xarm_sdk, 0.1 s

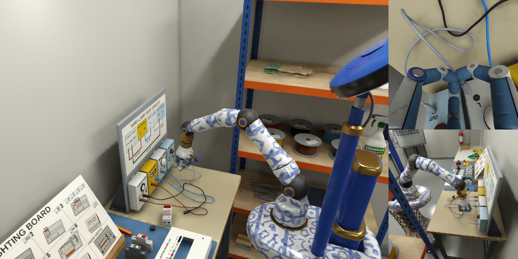R 626 -151 80, 13 1 -99, 82 57 12, 0, tips 0 1 131, 9 7 131, -8 6 131. Base. Camera 119 1094 1013, 30 -84 -46, -94 -34 1
arm.set_servo_cartesian([626.2, -151.3, 80.0, 173.3, 4.0, 124.3])
arm.set_gripper_position(0)
arm.move_thumb(0.0, 0.7, 130.8)
arm.move_index(8.5, 6.6, 130.8)
arm.move_middle(-8.1, 6.0, 130.5)
base.move(0.0, 0.0, 0.0)

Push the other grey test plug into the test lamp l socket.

arm.set_servo_cartesian([644.0, -152.0, 67.8, 172.8, 4.8, 124.7])
arm.set_gripper_position(84)
arm.move_thumb(0.0, 17.1, 115.9)
arm.move_index(-12.4, -6.7, 109.9)
arm.move_middle(12.6, -7.3, 109.6)
base.move(0.0, 0.1, 0.0)
